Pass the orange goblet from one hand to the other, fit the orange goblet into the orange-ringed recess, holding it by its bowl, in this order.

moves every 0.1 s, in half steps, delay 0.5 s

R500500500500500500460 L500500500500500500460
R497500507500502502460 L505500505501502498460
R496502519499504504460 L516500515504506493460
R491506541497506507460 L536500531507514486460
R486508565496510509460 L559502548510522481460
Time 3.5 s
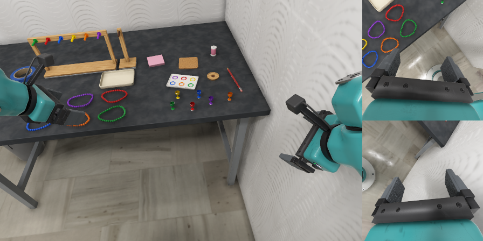C547 R560606328486575564558454567094 L419602359534577554575513435094

R482512582496512511465 L570504560509526477466
R482514582496512511500 L570502562507526478500
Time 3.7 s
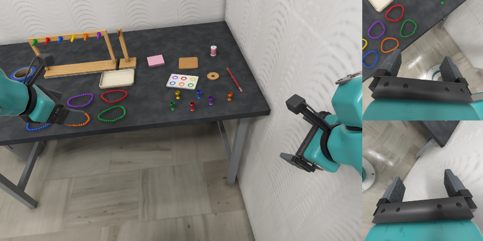C547 R560606328486575564558454567085 L419602359534577554575512435084

R483514584496512511500 L572502561505526478500
R482514582498512511500 L571504557505528478500
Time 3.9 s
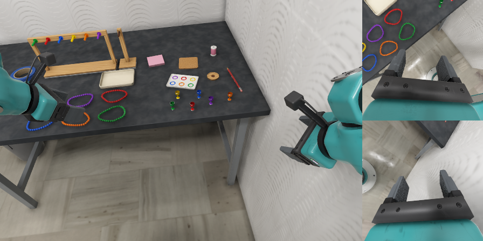C547 R559606331485575564560455566067 L421602361538575554573511433066

R482518582499512513500 L570506560505530478500
R482518582497514513500 L570506560503530479500
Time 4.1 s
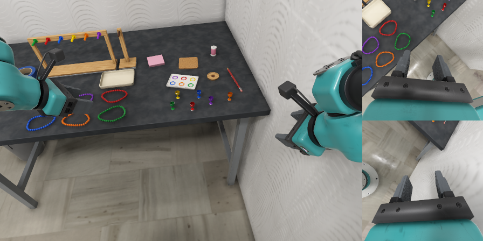C547 R558607337485576564564458565054 L427602366546571554569509429053

R482520582496512511500 L569506558502530481500
R482522582498512511500 L571508557502532483500
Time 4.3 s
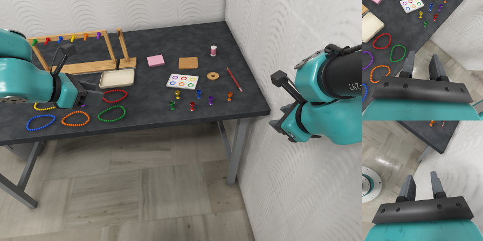C547 R556609346485576563568462562036 L434603373557565550563505422035

R482522580498512511500 L569510556501532485500
R484522580496512511500 L567510556501532487500
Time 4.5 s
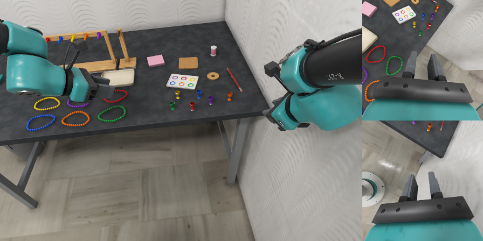C547 R553611357484576563574467559028 L444604380569558543552501415028

R482526582496512511500 L567512556502534489500
R484528580498514511500 L566514554502534491500
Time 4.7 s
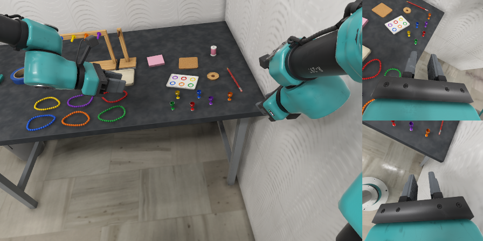C547 R552612363484576563577470556028 L449604385576553537545499411028

R483530578499514513500 L566516554503532495500
R483532578497512513500 L567516556504532499500
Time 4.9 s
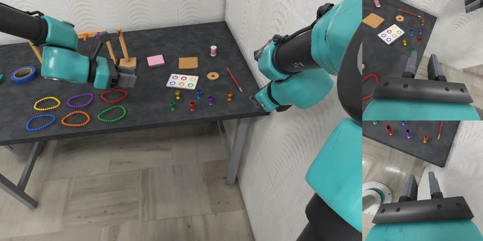C547 R549615375483576563581475552028 L459605393584547525530497405028

R485536575496512511500 L564518555504532501500
R482542574498512511500 L565520557505530503500
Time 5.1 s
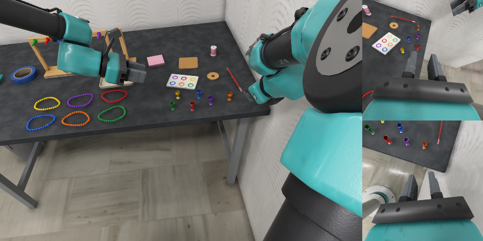C547 R548617381483577562584478550028 L464606398588544517521496402028

R486540561498512511500 L557518548506528507500
R489536548496512511500 L544516539507528511500
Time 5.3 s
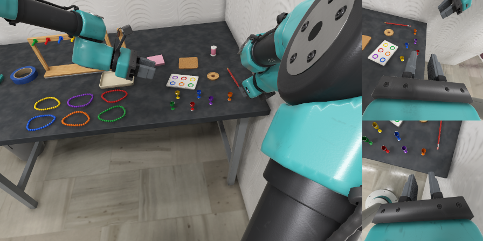C547 R545621392483577562588483545028 L473608406591541503505496400028

R491528533498510511500 L533512527505522511500
R496520517500508508500 L519508518502512508500
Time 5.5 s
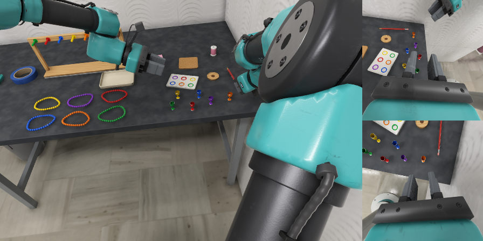C547 R543625401482577561591489541028 L480610412591541492492498400028

R500510508 L510504508501506504500
L505502503
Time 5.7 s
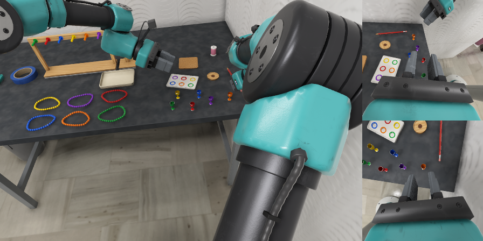C547 R541630408482577562593493537028 L487612418589543482481499402028

R500500500
hold
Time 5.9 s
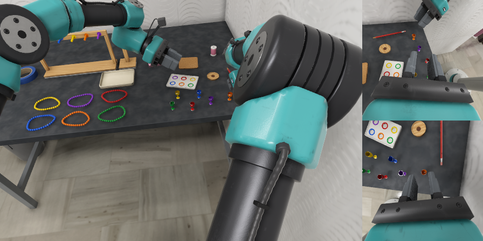C547 R540633413481577561594497533028 L491614422584548474470500405028

hold
R500512498
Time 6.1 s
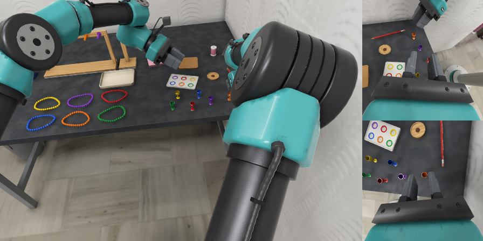C547 R540635415481576561595500530028 L492615424582550471467499406028

R501532498
R501546498
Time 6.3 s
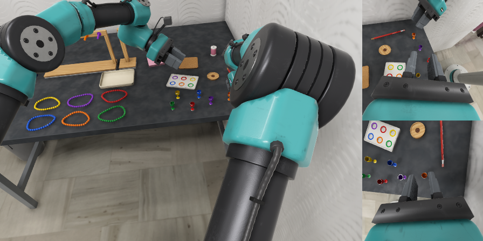C547 R540635415481576562595500530028 L493615424581550470466499406028

R501548498500502500500
R501536498
R501516498
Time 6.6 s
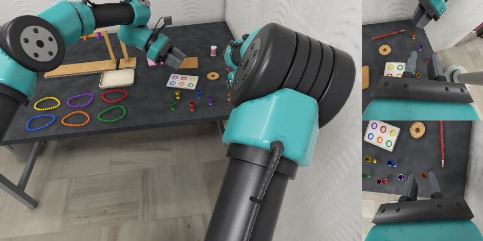C547 R540636415481576562595500530028 L493615424581550471466499406028

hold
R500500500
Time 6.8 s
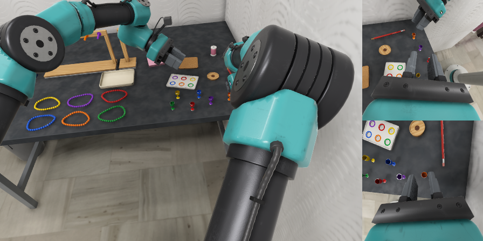C547 R540639415481576562595500530028 L493615424582550471466499406028

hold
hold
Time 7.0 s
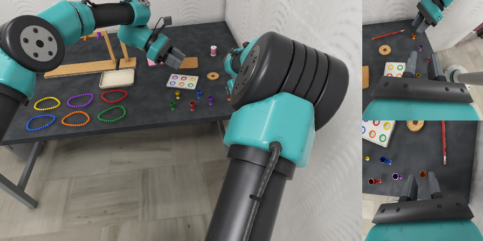C547 R540644414481576562595500530028 L493615424582550471466499406028

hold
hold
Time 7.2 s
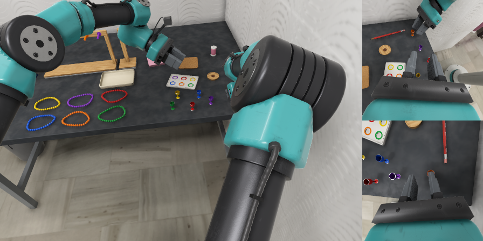C547 R540646414481576562596500529028 L493615424582550471466499406028

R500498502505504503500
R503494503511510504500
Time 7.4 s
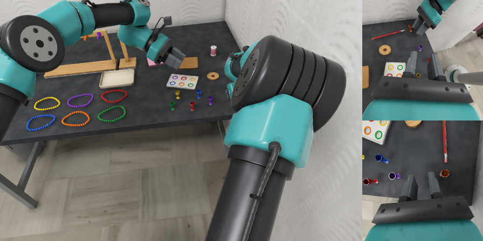C547 R540646414481576562596500529028 L493615424582550471466499406028

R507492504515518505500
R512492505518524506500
